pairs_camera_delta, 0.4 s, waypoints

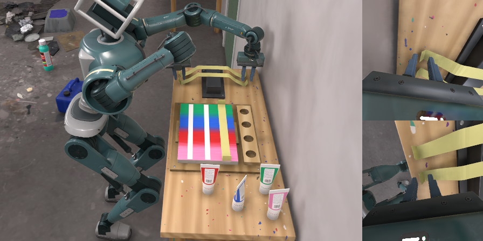R -6 -198 1664, 9 62 78, 100 -4 -8, 26. L 295 -191 1660, -4 77 64, -100 -5 0, 26. Base. Camera 957, 1 -77 -64

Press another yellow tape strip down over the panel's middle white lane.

R: position x=+8 y=+11 z=+9 rotation rx=+0.0 ry=+0.0 rz=-0.1 grip=-26 | L: position x=-10 y=+11 z=+10 rotation rx=+0.0 ry=+0.0 rz=-0.1 grip=-26 | base forward=+0 left=+0 turn_left=+0.0
